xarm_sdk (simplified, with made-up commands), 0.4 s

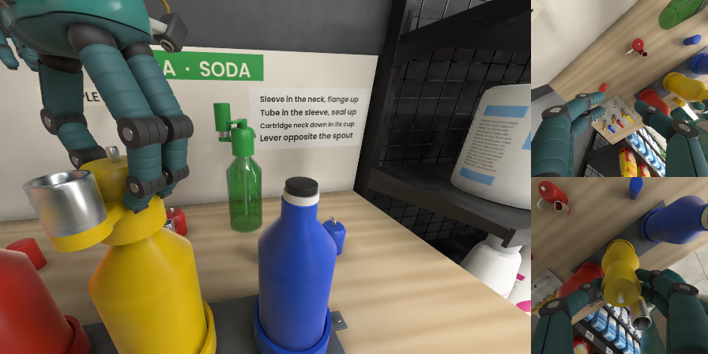R 343 113 242, -1 1 -100, -39 -92 0, 41, tips 0 -29 144, 12 28 145, -12 30 146. L 517 335 360, -1 0 -100, -50 -87 0, 40, tips 0 29 145, 12 -28 146, -12 -28 146. Base. Camera 201 -1 301, 93 -1 -37, -1 -100 0
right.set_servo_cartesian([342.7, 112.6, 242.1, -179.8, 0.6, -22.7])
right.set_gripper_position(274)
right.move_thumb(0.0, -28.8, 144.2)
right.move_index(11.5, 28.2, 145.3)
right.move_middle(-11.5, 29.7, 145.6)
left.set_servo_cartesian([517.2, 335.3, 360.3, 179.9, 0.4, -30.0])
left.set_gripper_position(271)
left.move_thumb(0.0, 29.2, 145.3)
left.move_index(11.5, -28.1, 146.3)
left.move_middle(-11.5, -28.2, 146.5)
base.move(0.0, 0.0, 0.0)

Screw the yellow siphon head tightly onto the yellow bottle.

right.set_servo_cartesian([343.7, 112.5, 238.0, -179.9, 0.6, -51.6])
right.set_gripper_position(174)
right.move_thumb(0.0, 3.1, 131.2)
right.move_index(11.5, 3.0, 137.6)
right.move_middle(-11.5, 2.5, 137.6)
left.set_servo_cartesian([517.1, 335.1, 360.7, 180.0, 0.4, -30.0])
left.set_gripper_position(273)
left.move_thumb(0.0, 29.0, 145.3)
left.move_index(11.5, -27.5, 146.2)
left.move_middle(-11.5, -27.6, 146.4)
base.move(0.1, -0.2, 0.0)
